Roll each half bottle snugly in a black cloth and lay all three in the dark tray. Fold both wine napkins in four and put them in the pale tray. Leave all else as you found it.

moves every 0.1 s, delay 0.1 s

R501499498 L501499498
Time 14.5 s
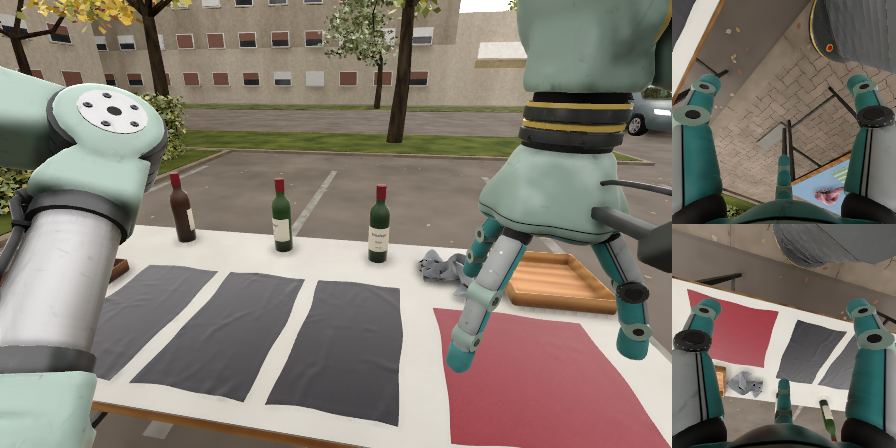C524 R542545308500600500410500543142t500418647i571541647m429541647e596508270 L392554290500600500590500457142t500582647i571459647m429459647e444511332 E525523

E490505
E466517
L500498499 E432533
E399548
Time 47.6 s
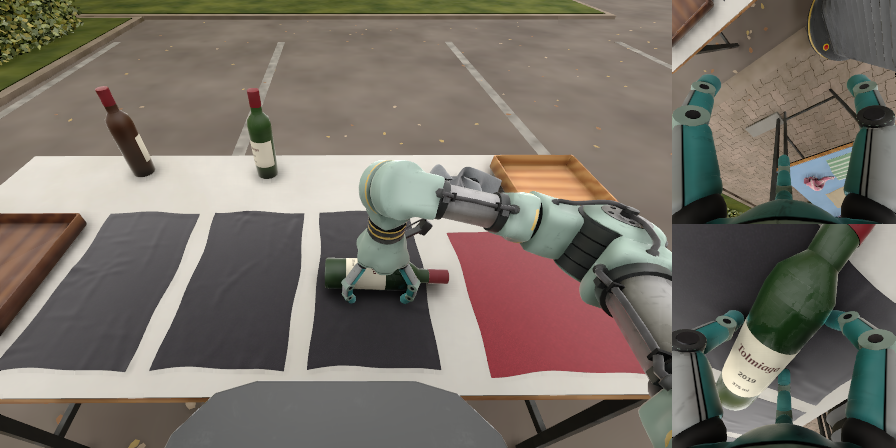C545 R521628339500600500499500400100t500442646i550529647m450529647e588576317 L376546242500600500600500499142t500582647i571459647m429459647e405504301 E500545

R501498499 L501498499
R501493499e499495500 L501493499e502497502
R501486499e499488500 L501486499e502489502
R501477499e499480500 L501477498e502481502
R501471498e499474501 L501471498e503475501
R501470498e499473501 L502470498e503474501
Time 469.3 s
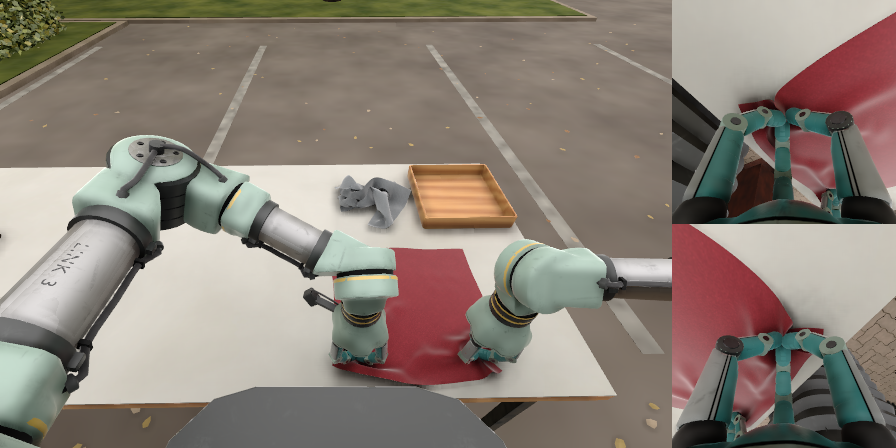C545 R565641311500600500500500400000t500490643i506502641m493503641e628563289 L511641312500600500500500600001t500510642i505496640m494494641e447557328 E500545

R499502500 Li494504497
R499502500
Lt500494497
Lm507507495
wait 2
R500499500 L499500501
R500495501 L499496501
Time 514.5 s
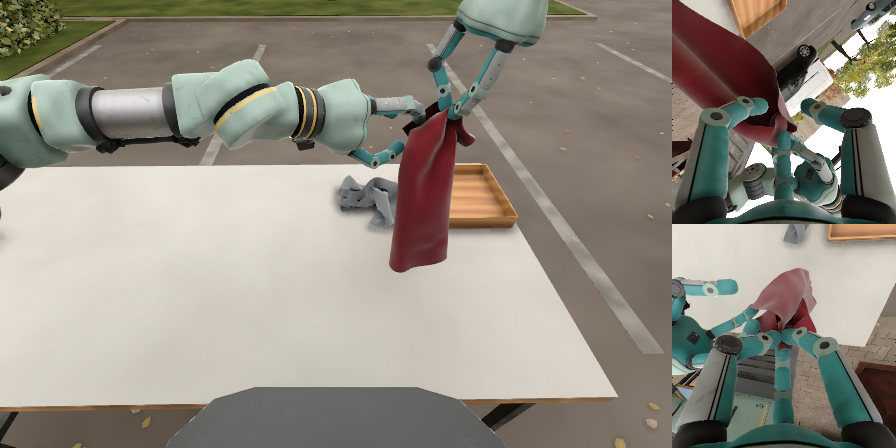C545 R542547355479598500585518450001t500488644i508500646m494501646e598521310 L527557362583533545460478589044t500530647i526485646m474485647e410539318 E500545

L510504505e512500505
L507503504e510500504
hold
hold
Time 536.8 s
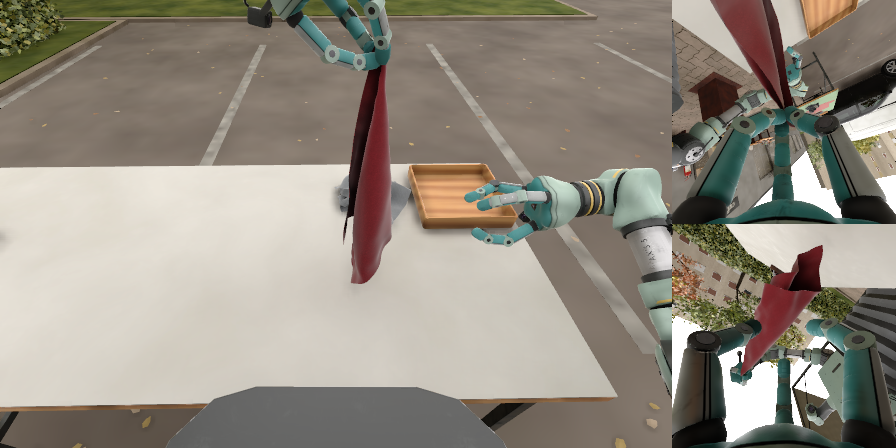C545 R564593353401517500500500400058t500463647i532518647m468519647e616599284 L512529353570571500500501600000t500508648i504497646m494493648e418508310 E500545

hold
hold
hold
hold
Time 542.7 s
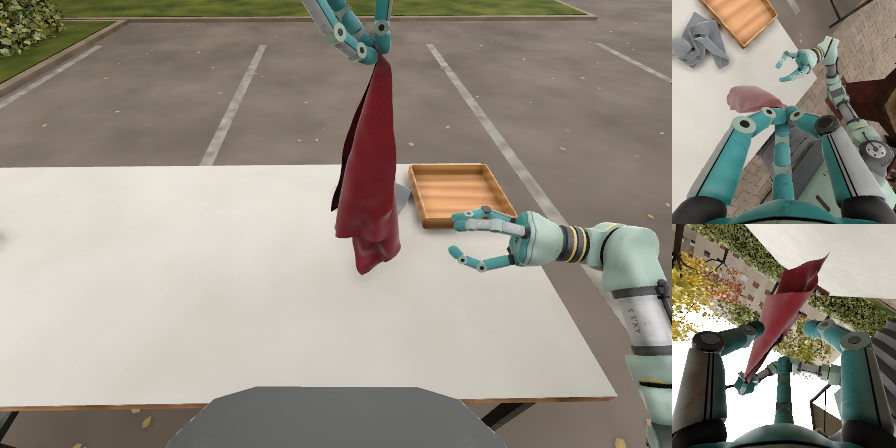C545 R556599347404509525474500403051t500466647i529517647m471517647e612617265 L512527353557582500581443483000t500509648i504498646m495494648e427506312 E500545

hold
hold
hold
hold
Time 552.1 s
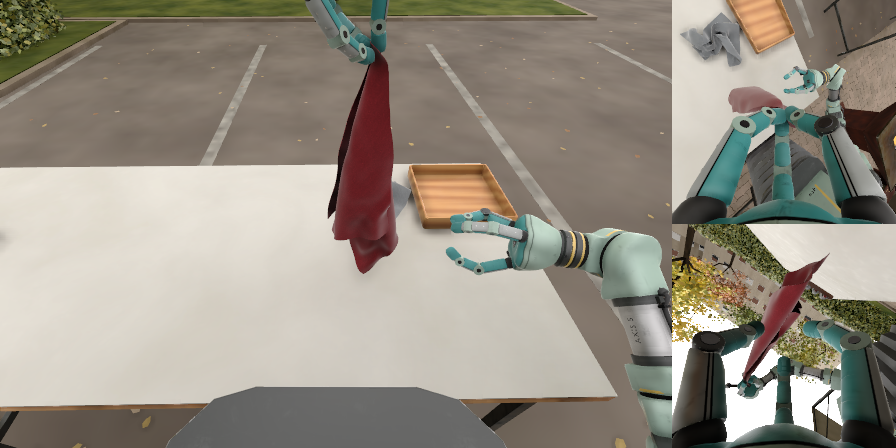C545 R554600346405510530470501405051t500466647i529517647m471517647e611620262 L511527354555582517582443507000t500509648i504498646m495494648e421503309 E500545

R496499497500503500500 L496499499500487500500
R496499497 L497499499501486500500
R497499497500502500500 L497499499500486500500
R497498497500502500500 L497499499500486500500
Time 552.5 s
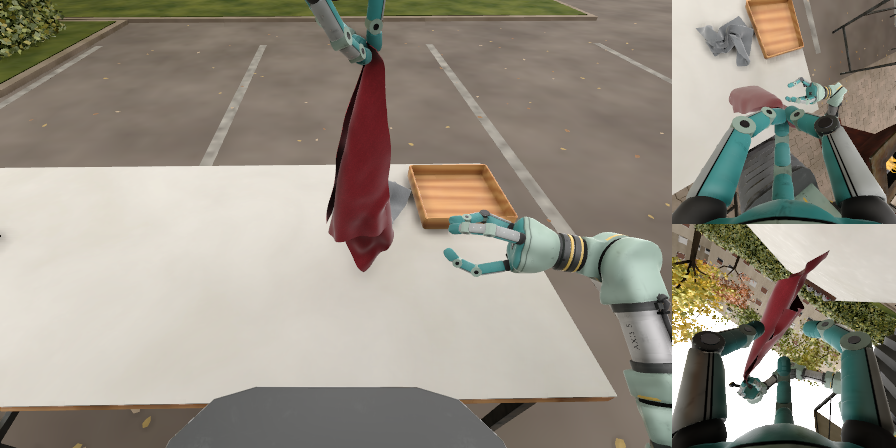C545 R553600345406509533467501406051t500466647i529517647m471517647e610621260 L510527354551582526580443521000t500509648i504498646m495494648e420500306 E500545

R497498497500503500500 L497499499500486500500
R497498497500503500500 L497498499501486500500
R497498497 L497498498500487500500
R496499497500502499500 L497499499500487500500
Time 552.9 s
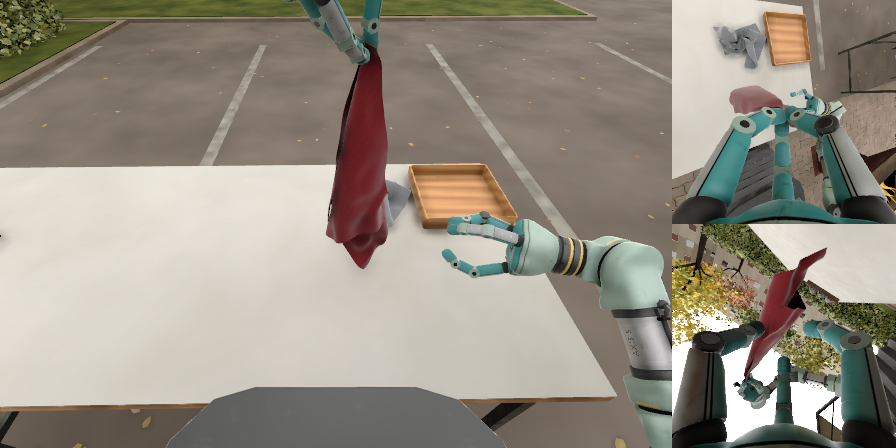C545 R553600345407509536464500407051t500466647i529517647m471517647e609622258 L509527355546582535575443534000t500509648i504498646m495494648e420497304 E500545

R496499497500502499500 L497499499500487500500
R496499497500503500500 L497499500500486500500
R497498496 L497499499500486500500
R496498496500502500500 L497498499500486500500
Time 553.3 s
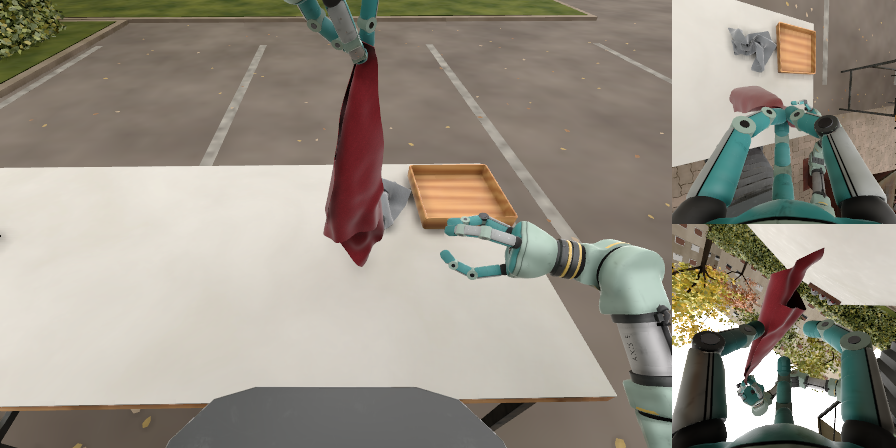C545 R552600344408510539461500408051t500466647i529517647m471517647e609623257 L508527355539582542568443547000t500509648i504498646m495494648e422494302 E500545

R497498497500502499500 L497499499500486500500
R496499497500503499500 L497499499500486500500
R496499497 L497499499501486500500
R496499497500502500500 L497498499501487500500
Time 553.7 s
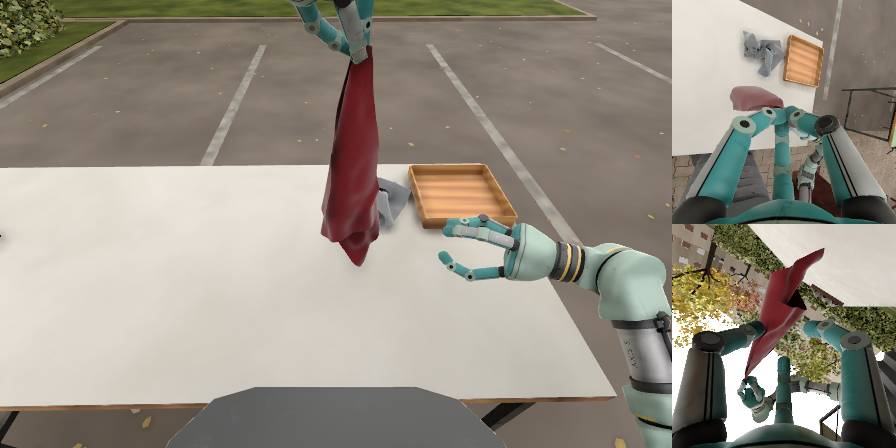C545 R551600343410511541458500409051t500466647i529517647m471517647e608624255 L507527355531582548559443558000t500509648i504498646m495494648e425491300 E500545

R497498497500502500500 L497499499500487500500
R497498496500503500500 L498498499500486500500
R496498496 L498499500500486500500
R496499496500502500500 L497498500500486500500
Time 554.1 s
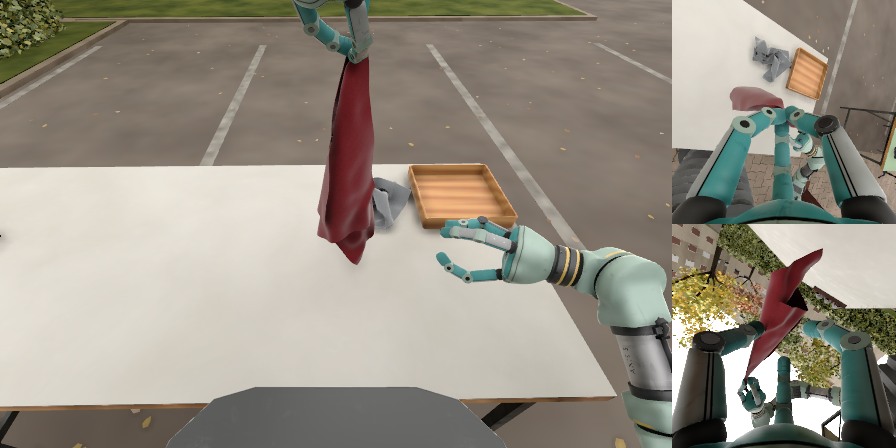C545 R550600342411511544456500410051t500466647i529517647m471517647e607625253 L506527356523582553548443567000t500509648i504498646m495494648e428488298 E500545

R496499497500502499500 L497499499500487500500
R496499497500503499500 L497499499500486500500
R496498497 L497499500500486500500
R496498496499502500500 L497498500500486500500
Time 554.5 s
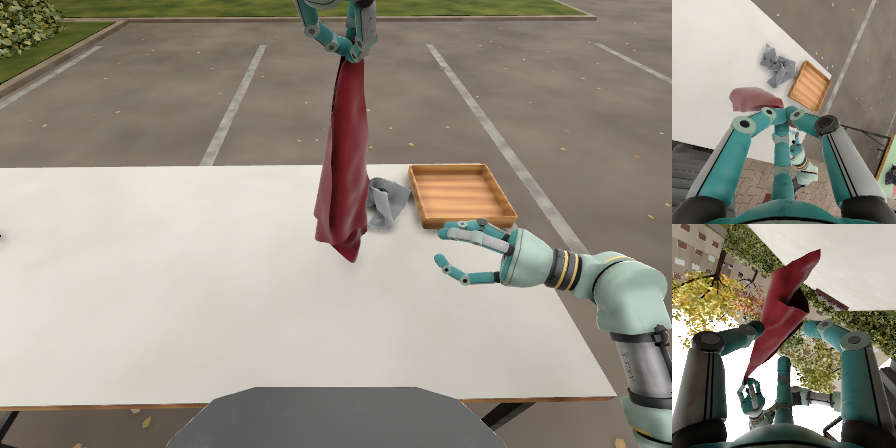C545 R549600342412511547453501412051t500466647i529517647m471517647e607626252 L505528356513582556535443574000t500509648i504498646m495494648e433485297 E500545

R496498496499502500500 L497498500500486500500
R496499496500502499500 L497499499500486500500
R496499497500503499500 L497498499501487500500
R496498497 L497499500501487500500
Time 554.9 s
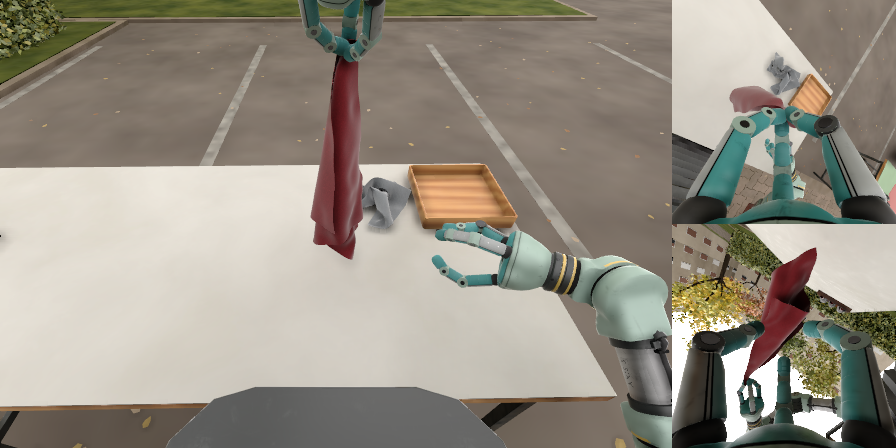C545 R548600341413512549451500413051t500466647i529517647m471517647e606626251 L504527357503582557522443580000t500509648i504498646m495494648e438483295 E500545

R496498497500502500500 L497499500500486500500
R496499496500502500500 L498499500500486500500
R496499496500503500500 L498498500500486500500
R496498496 L498499499500487500500
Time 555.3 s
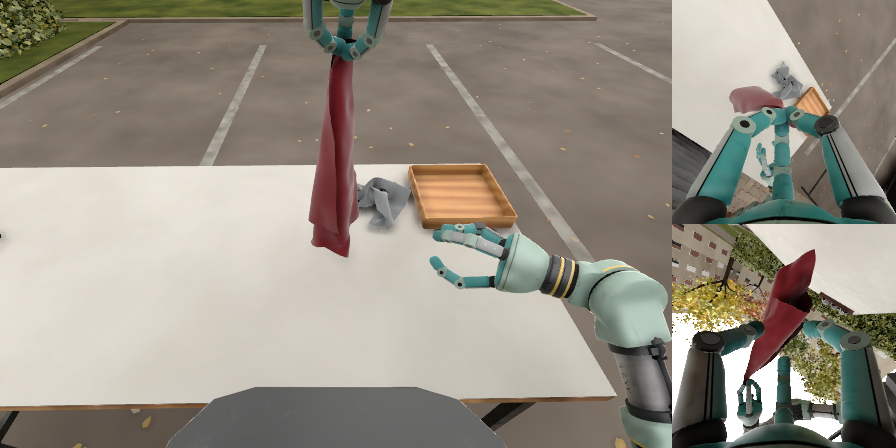C545 R547600340415512551448500414051t500466647i529517647m471517647e605627249 L504527357493582557508443582000t500509648i504498646m495494648e444482294 E500545

R496498497500502499500 L497498499500486500500
R496498497500502499500 L497499500500486500500
R496499496500502499500 L497499500500486500500
R496499496500502500500 L497499500500487500500
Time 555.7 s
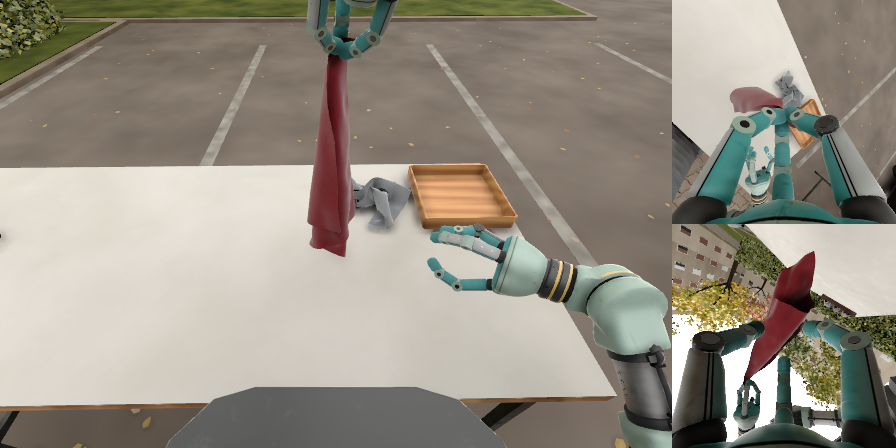C545 R545600339417513554446500416051t500466647i529517647m471517647e604628248 L503527358483582555493443582000t500508648i504498646m495494648e450481293 E500545

R496499496500502500500 L497499500501487500500
R496498496500502500500 L498498500501488500500
R497498497500502499500 L498499500500489500500
R497498498 L498499499500492500500
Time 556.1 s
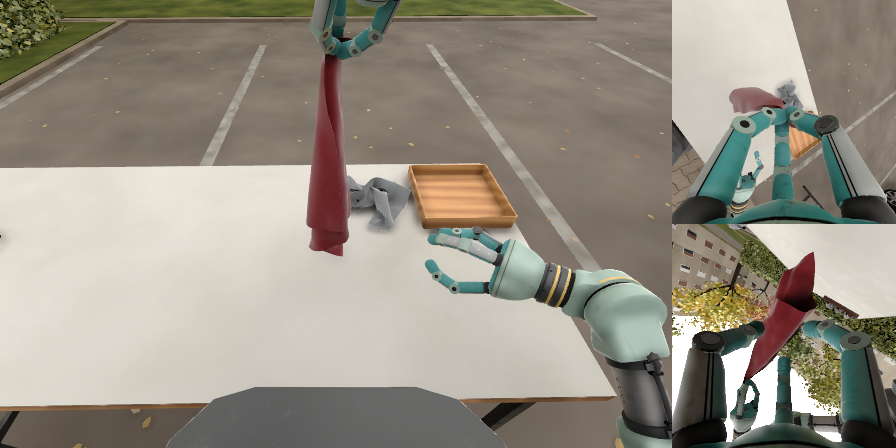C545 R544600338418513556444500417051t500466647i529517647m471517647e603629247 L502527358475582552480443580000t500508648i504498646m495494648e456481293 E500545

R497499498500501499500 L498499499500494500500
R498499498500501500500
hold
hold
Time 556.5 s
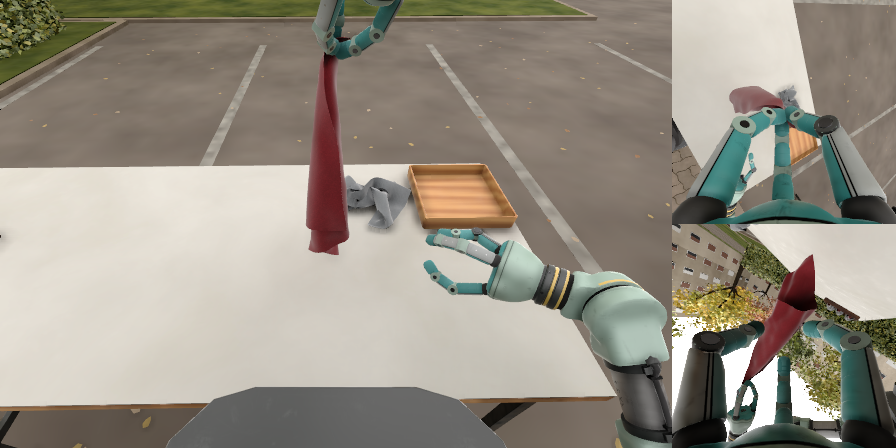C545 R544600338419514557443500418051t500466647i529517647m471517647e603629246 L502527358471582550475443578000t500508648i504498646m495494648e458481292 E500545

hold
hold
hold
hold
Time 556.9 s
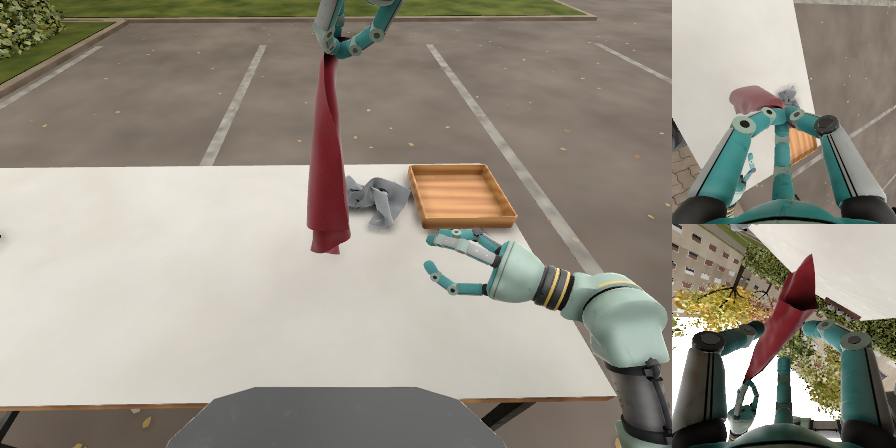C545 R544600338419514557443500418051t500466647i529517647m471517647e603629246 L502527358471582550475443578000t500508648i504498646m495494648e458481293 E500545

hold
hold
hold
hold
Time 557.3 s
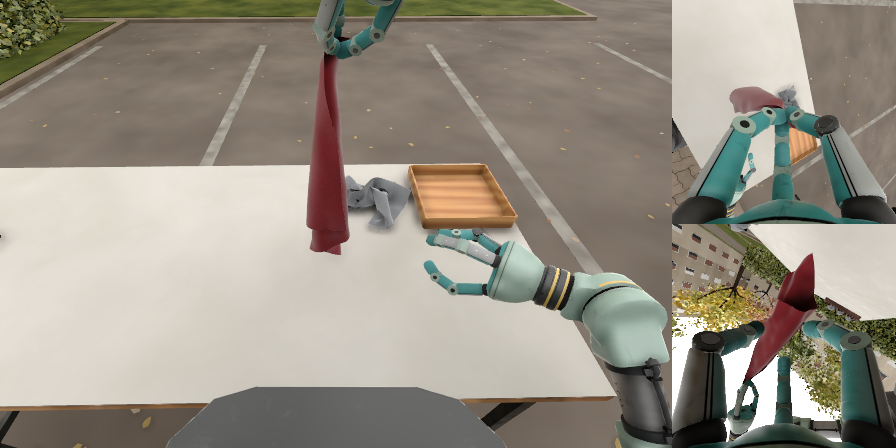C545 R544600338419514557443500418051t500466647i529517647m471517647e603629246 L502527358471582550475443578000t500508648i504498646m495494648e458481293 E500545

hold
hold
hold
hold
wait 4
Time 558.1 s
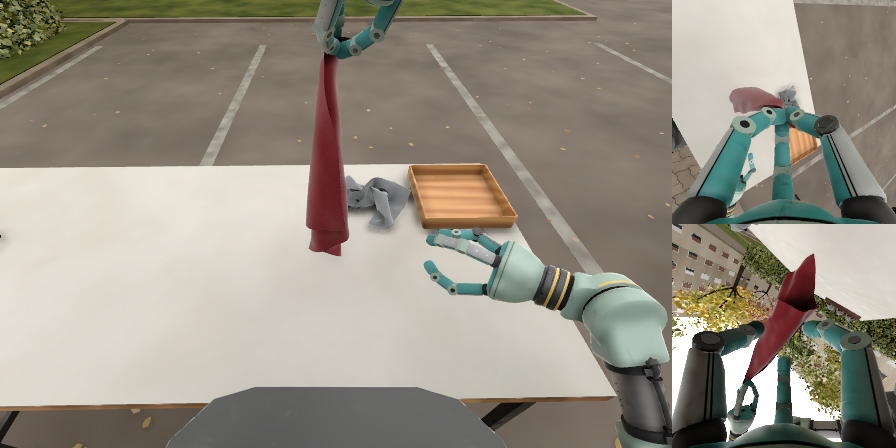C545 R544600338419514557443500418051t500466647i529517647m471517647e603629246 L502527358471582550475443578000t500508648i504498646m495494648e458481293 E500545

hold
hold
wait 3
L498499498499501499500
R500498499500499500500 L498498498498503498500
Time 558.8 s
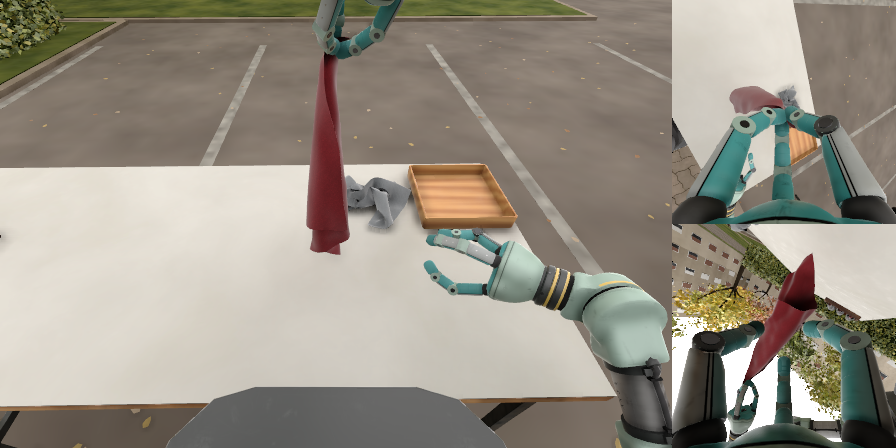C545 R544600338419514557443500418051t500466647i529517647m471517647e603629246 L502527358471582550475443578000t500508648i504498646m495494648e457481293 E500545

R500498499500498500500 L497498498496505498500
R501498498500498500500 L497498497495507497500
R501498498500497500500 L497499497493509497500
R501498497500497500500 L497499496492511496500
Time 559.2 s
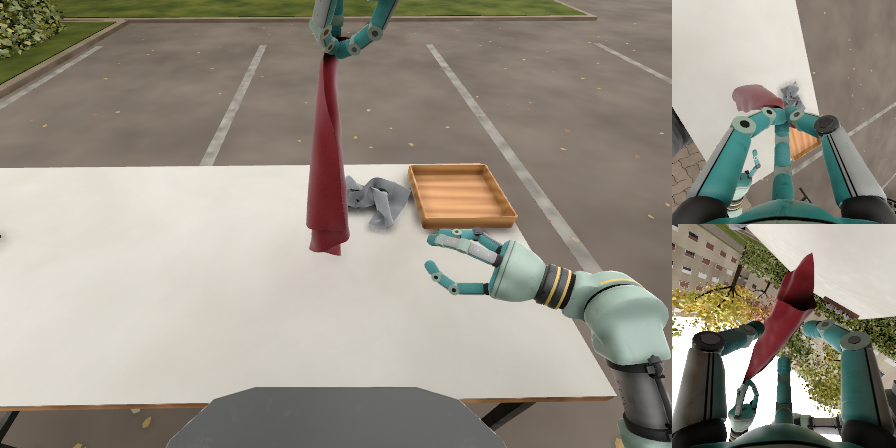C545 R545600338418514555444500417051t500466647i529517647m471517647e604628246 L502527358477585548479448583000t500508648i504498645m495494648e453482294 E500545

R501498497500496500500 L497499496492512496500
R501499497500496500500 L496498495492513495500
R501499498500496500500 L496498495491513495500
R501498497501497501500 L496498495491512495500
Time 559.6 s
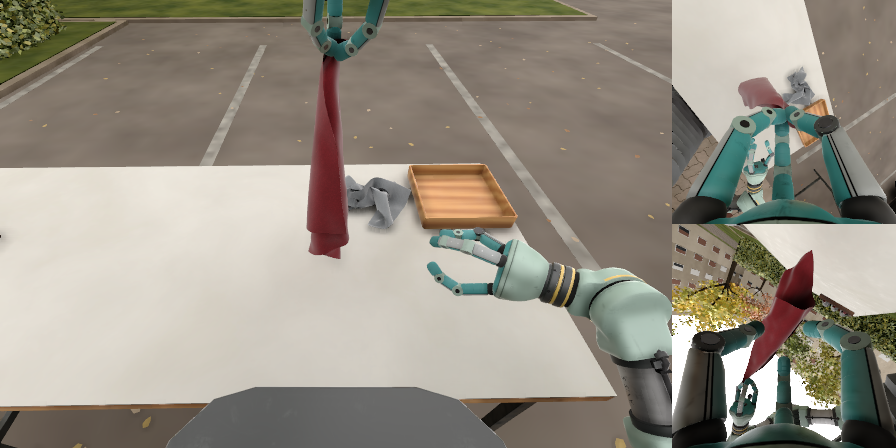C545 R545600337415514551448500414051t500466647i529517647m471517647e606627247 L501527356488590541490458590000t500509648i504498645m495494648e447483296 E500545

R501498497501497501500 L497499495491512496500
R501499497500497501500 L497499495491512496500
R501499497500496500500 L497499495491512495500
R501498497500496500500 L497499495491512495500
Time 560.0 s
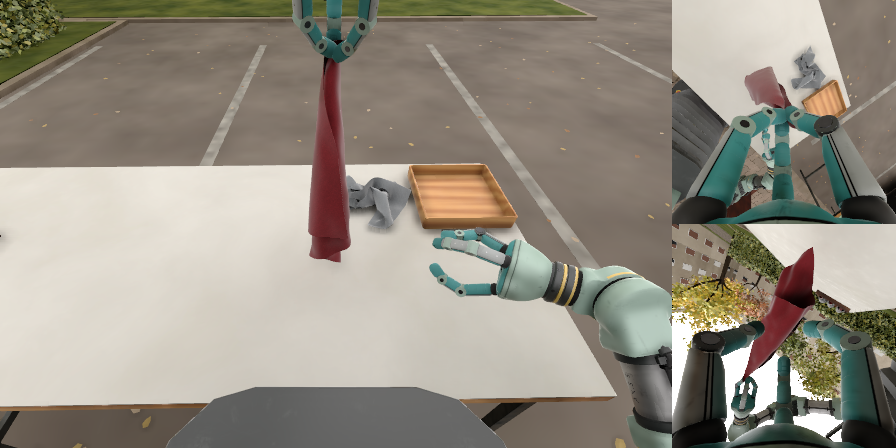C545 R546600336413512548452500412051t500466647i529517647m471517647e607626247 L501527355499595531502469595000t500509648i504498645m495494648e443485298 E500545

R500498497500496500500 L496498495492512495500
R500498497500496500500 L496498494492513496500
R500499497500497500500 L496499494491513496500
R500499497501497500500 L497499494491512495500
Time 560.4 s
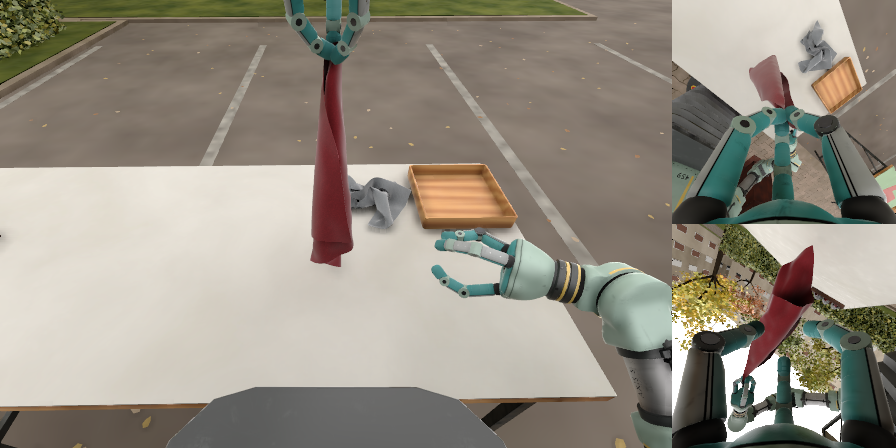C545 R546599335411512543456500410051t500466647i529517647m471517647e609625248 L500527353508598520516479596000t500509648i504498645m495494648e440488300 E500545

R500499497501496500500 L498499495491512495500
R500498497500496500500 L497499494491512495500
R500498497500496501500 L497499494491512496500
R499499496500497501500 L497499494491512496500
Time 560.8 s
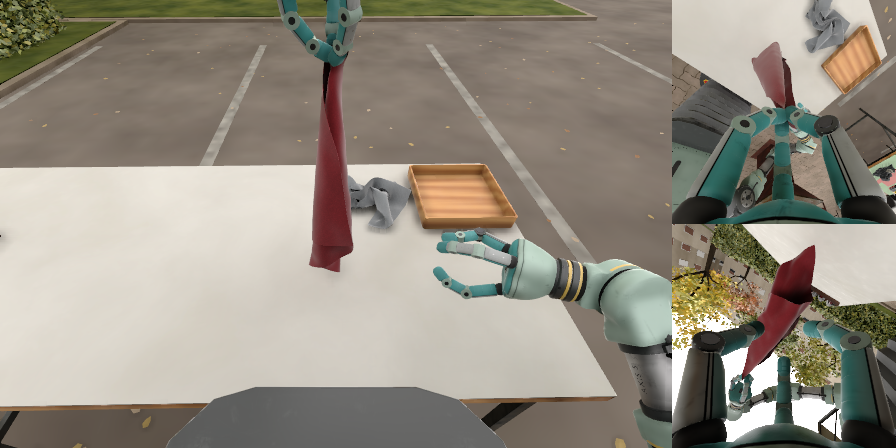C545 R547599335409512540460500408051t500466647i529517647m471517647e610624249 L500528351516598507530489595000t500509648i504498645m495494648e439490303 E500545

R499499496500497500500 L497499494492512496500
R499499496500496500500 L497500493492512496500
R499498497500496500500 L497500493492513496500t500481489
R499498497500496500500 L497500493492513496500
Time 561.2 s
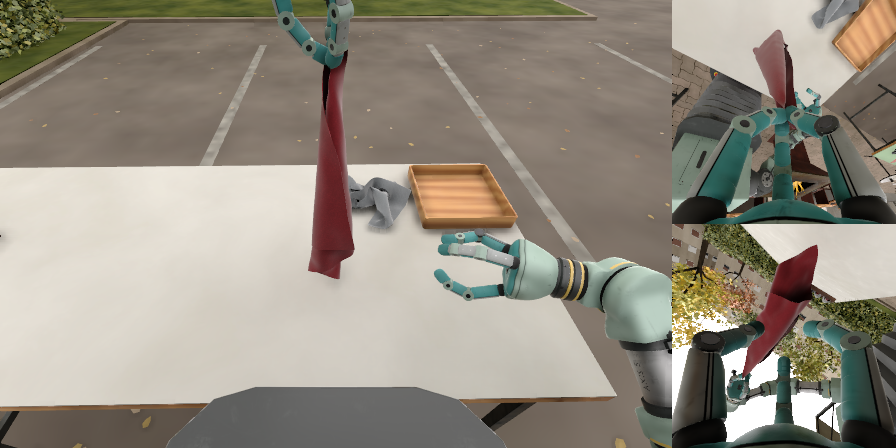C545 R547600334407511535464500407051t500466647i529517647m471517647e611623250 L499528349521598494544497590000t500509649i504499645m495494648e440493305 E500545

R499498497501496500500 L497499493493514496500
R499499496501495501500 L497499493495514496500
R499499496500495501500 L497499492496515497500
R499499496500495500500 L497500492496515497500
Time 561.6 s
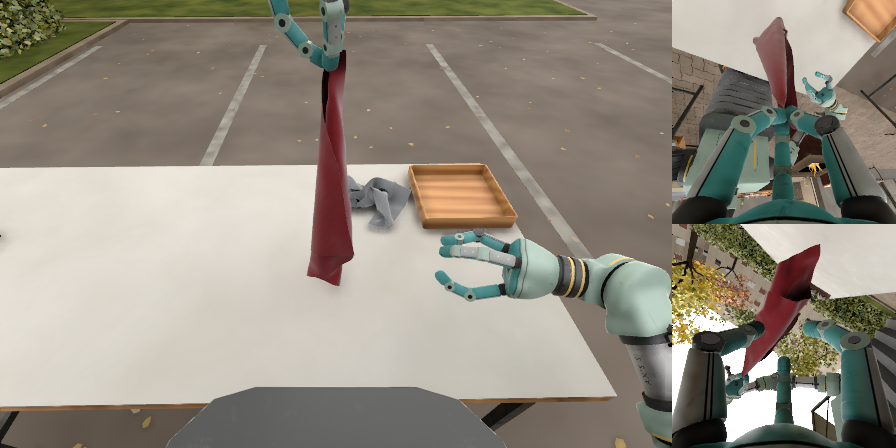C545 R547600332405510530470500405051t500466647i529517647m471517647e611622251 L499528347524595482559501581000t500509649i504499645m495494648e441494306 E500545

R498499496500495500500 L497500491496515497500
R498500496500495500500 L497500491496514497500
R498499496500495500500 L497500491496514497500
R498499496500495500500 L497500491496515497500
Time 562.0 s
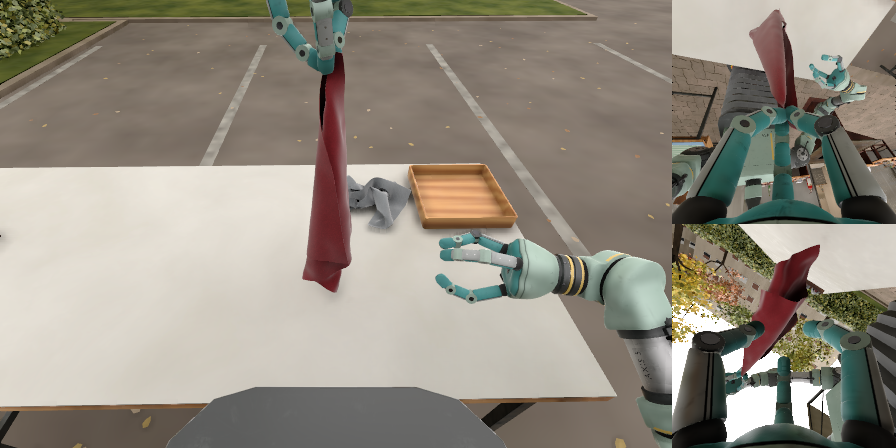C545 R546600331404510524476500403051t500466647i529517647m471517647e612621253 L498528344523593473573502568000t500509649i504499645m495494648e443495307 E500545

R497499496500495500500 L498500490496515496500
R497500496500495500500 L498500490496515496500
R497500496500495500500 L497501490496515497500
R497500496500495500500 L497501489496515497500
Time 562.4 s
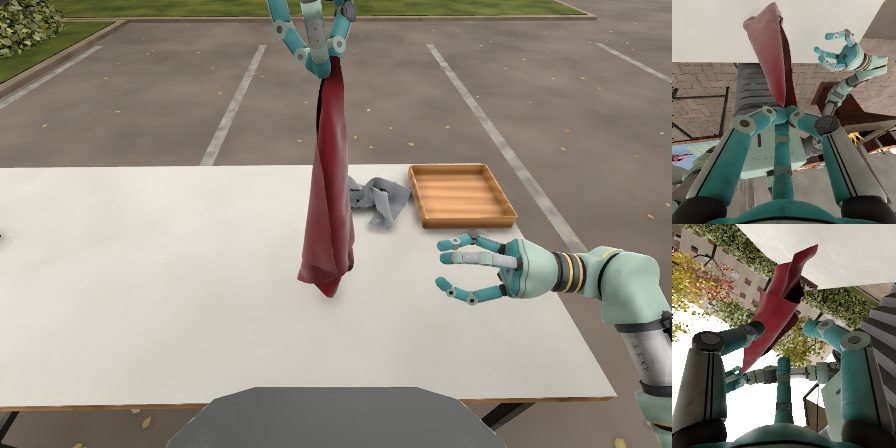C545 R546600330402510518482500402051t500466647i529517647m471517647e613620255 L498528341521591464585502553000t500509649i504499645m495494648e446496308 E500545

R497500496500495501500 L498500489496515497500
R497499496500495501500 L497500489496514497500
R497499496500496500500 L497500490497513497500
R497500497501496500500 L498500491497511497500
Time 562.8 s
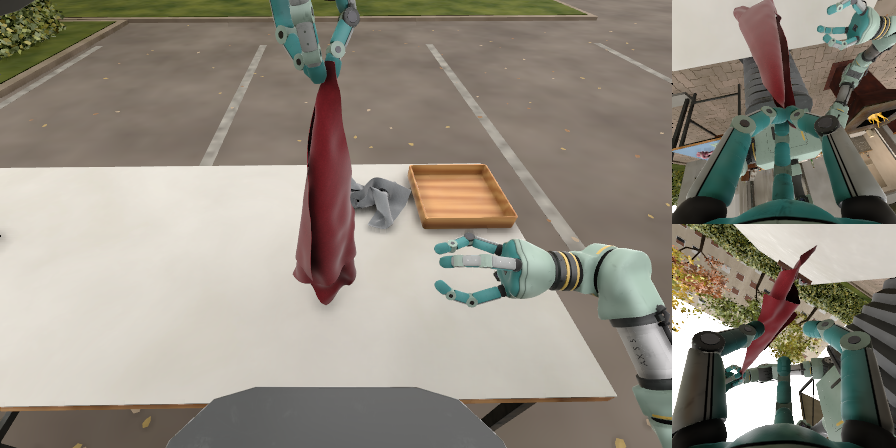C545 R545600329401509512488499401051t500466647i529517647m471517647e613619257 L497528338516588456593501537000t500509649i505499645m495494648e448496308 E500545

R497499497 L498500492498508498500
R497499498500498500500 L498500493499506499500
hold
hold
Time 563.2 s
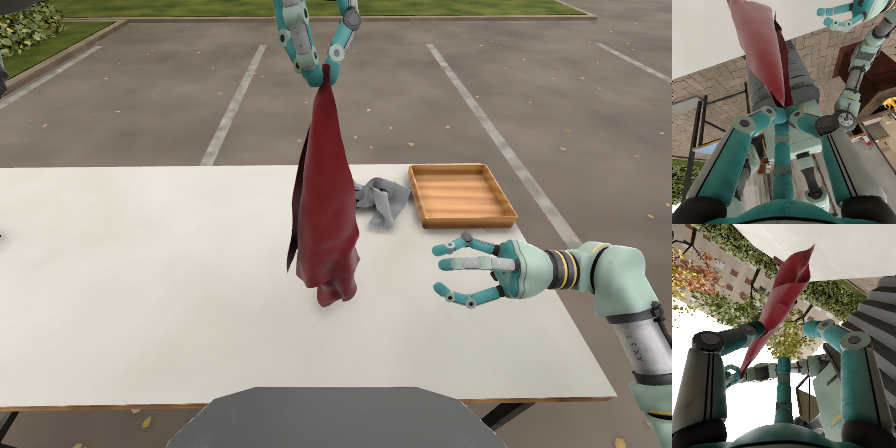C545 R544601328401509509491500400051t500466647i529517647m471517647e613619258 L497528336514587452596500527000t500509649i505499645m495494648e450495307 E500545

hold
hold
hold
hold
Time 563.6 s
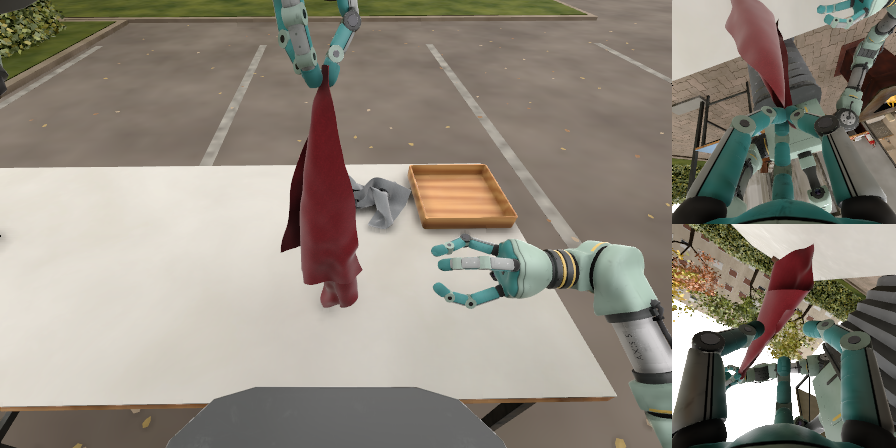C545 R544601328401509508491499400051t500466647i529517647m471517647e613619258 L497528336513587452596500527000t500509649i505499645m495494648e450495307 E500545

hold
hold
hold
hold
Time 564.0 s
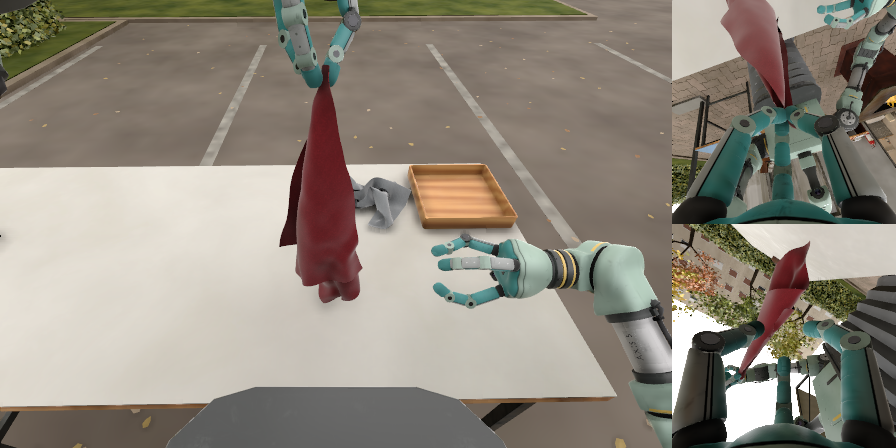C545 R544601328401509509491499400051t500466647i529517647m471517647e613619258 L497528336513587452596500527000t500509649i505499645m495494648e450495307 E500545

hold
hold
hold
hold
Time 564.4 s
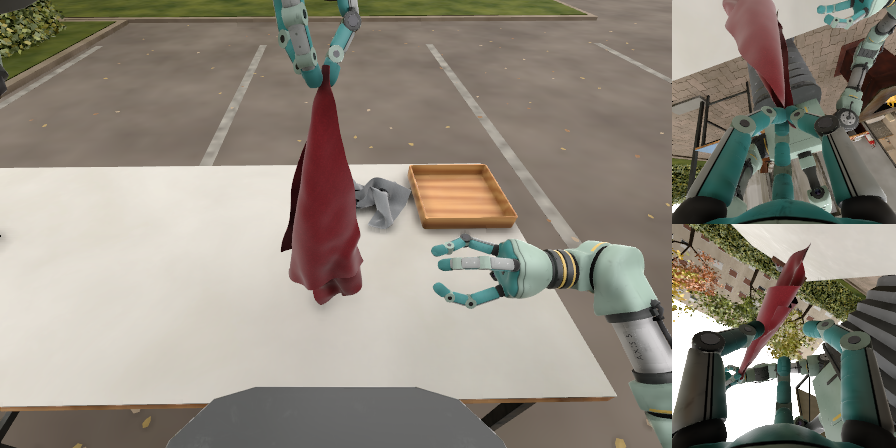C545 R544601328401509509491499400051t500466647i529517647m471517647e613619258 L497528336513587452596500527000t500509649i505499645m495494648e450495307 E500545

hold
L498501496
hold
hold
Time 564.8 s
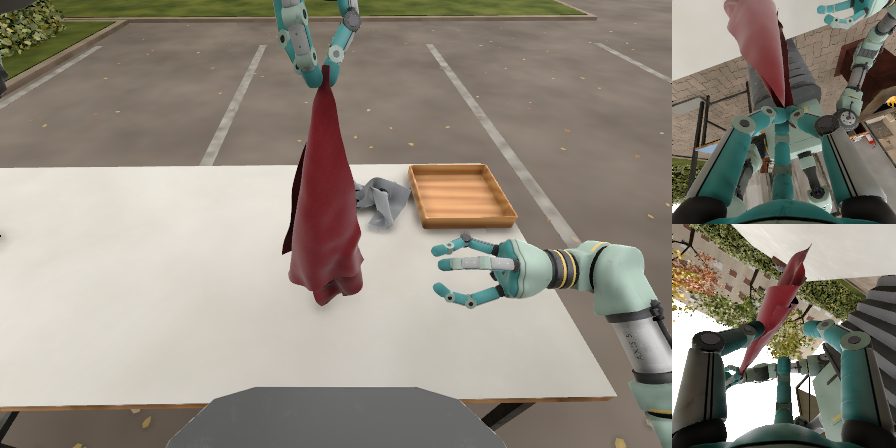C545 R544601328401509509491499400051t500466647i529517647m471517647e613619258 L497528335513587452596500527000t500509649i505499645m495494648e449495308 E500545

hold
hold
hold
hold
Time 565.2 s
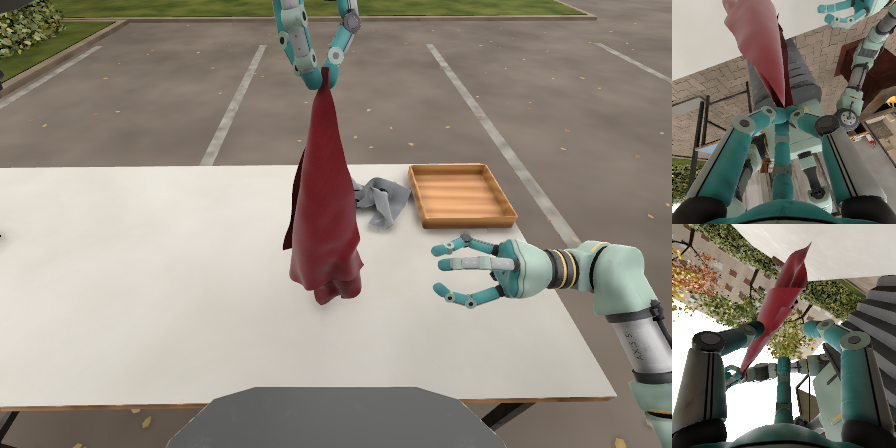C545 R544601328401509509491499400051t500466647i529517647m471517647e613619258 L497528335513587452596500527000t500509649i505499645m495494648e449495308 E500545

hold
hold
hold
hold
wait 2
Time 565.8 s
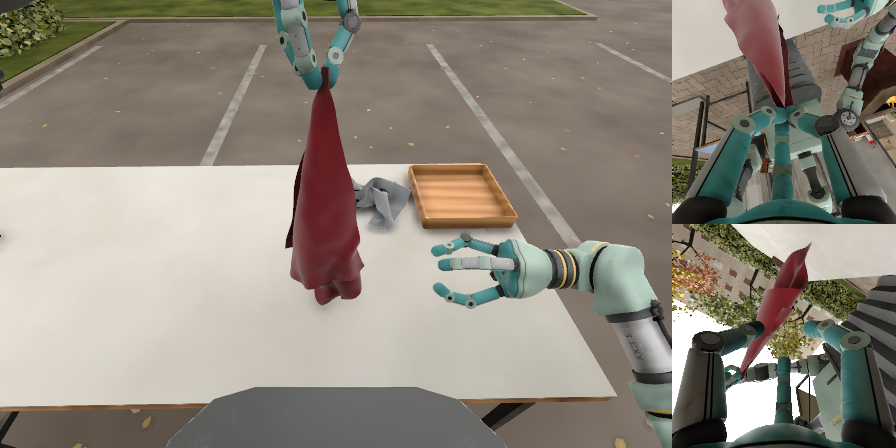C545 R544601328401509509491499400051t500466647i529517647m471517647e613619258 L497528335513587452596500527000t500509649i505499645m495494648e449495308 E500545

hold
hold
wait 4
L498500498500499500500
L498500498500497500500
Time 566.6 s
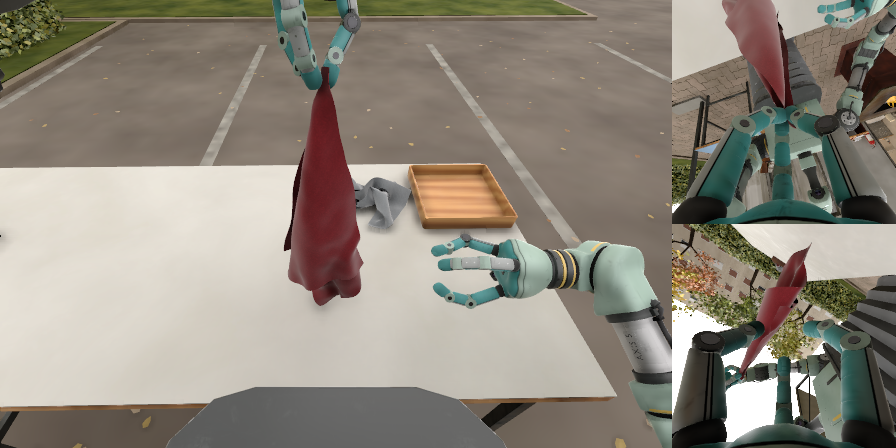C545 R544601328401509509491499400051t500466647i529517647m471517647e613619258 L497528335513587452596500527000t500509649i505499645m495494648e449496308 E500545

L498500498500495500500
L498500498500493500500
L498500498500490499500
L498500498500488499500
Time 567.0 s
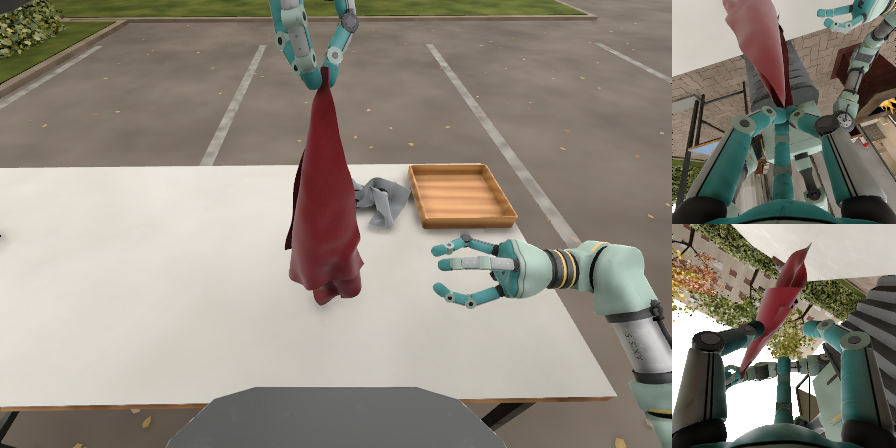C545 R544601328401509509491499400051t500466647i529517647m471517647e613619258 L497529335516587453594500533000t500509649i505499645m495494648e445496308 E500545

L498499499500485500500
L498499499500484500500
L498499500500483500500
L498499500500483499500
